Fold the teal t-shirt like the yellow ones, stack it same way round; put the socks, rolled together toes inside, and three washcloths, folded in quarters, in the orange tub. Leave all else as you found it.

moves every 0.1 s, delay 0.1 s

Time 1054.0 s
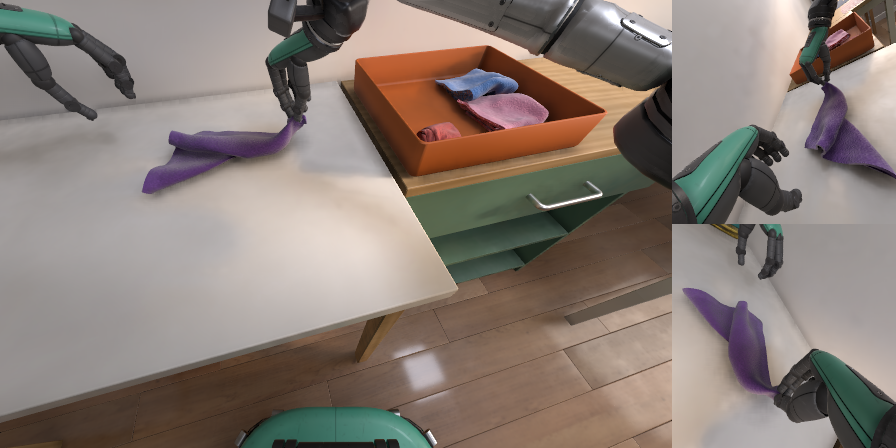C554 R481555358495600503420494559000t515540624i516557625m504552626r487548622l473550609e570518293 L410544350513598513431519430047t515485625i521423625m504424625r488423621l472421609e377518248 E500532

L497511501508509491500t500500499i500502500
L497511501508508490500t500497499i500501500e498503498
Re500496500 L498510502508507489500t499500500i500499500
L498509502508506490500
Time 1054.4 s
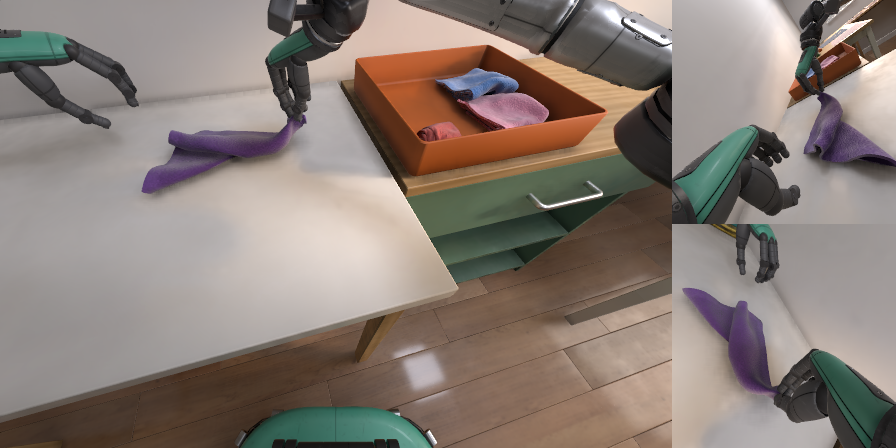C554 R481555358495600503420494559000t515540624i516557625m504552626r487548622l473550609e570518293 L410548351528594521426535442041t515482624i521426625m504426625r488425621l472423609e376520246 E500532

L499509502507506491500i500499500
L500508502506506492500
L501506501504505494500
L501503501502503497500
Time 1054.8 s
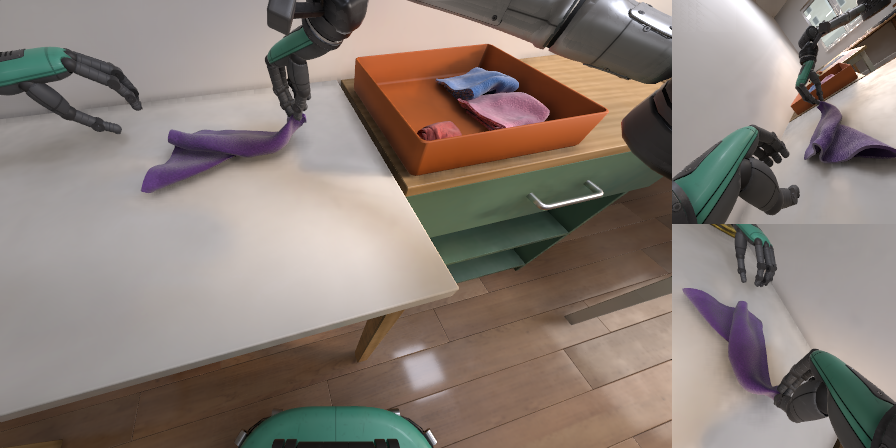C554 R481554358495600503420494559000t515540624i516557625m504552626r487548622l473550609e570516292 L410552352544585528428552454041t515481624i521426625m504426625r488425621l472423609e377523248 E500532

L501501500501501499500
hold
hold
L502498499499497501500t500498500i500502500m500502500r500502500l500502500
